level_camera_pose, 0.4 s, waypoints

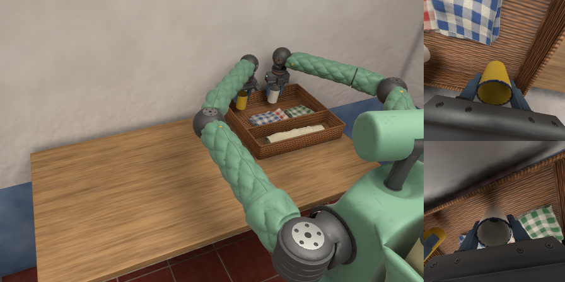R 350 921 1544, -3 100 5, 97 1 24, 57. L 180 922 1486, -7 98 16, -92 0 -39, 56. Base. Camera 1019, 2 63 78, 100 -4 0
R588730636497600505597501524057 L545731622493598516408500461056 B500500500

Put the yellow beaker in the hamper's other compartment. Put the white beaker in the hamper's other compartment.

R587730635499600503600501501054 L545730621493598516408500461054 B500499500
